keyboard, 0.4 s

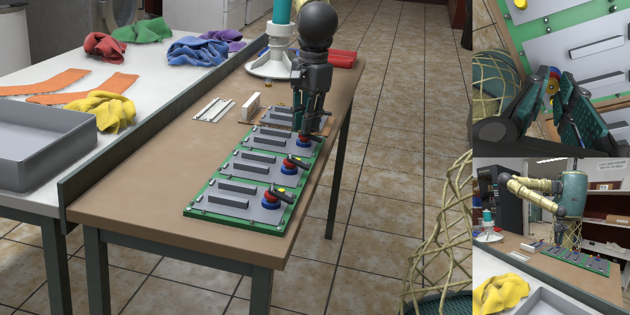R 184 448 1161, 1 100 0, -63 0 78, 17. Camera 515, 2 42 91, 100 -5 0

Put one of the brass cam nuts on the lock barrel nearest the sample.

> d1 s1 e44 x17
